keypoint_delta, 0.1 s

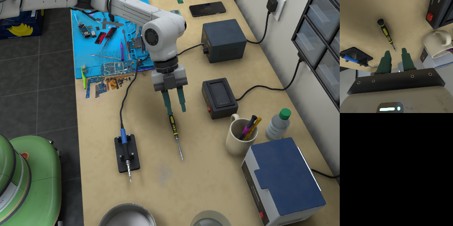R 18 726 511, 21 83 -51, 98 -16 14, 31. Camera 821, 0 83 56, 100 0 0

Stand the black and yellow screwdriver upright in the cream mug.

R500523506485491490485502495
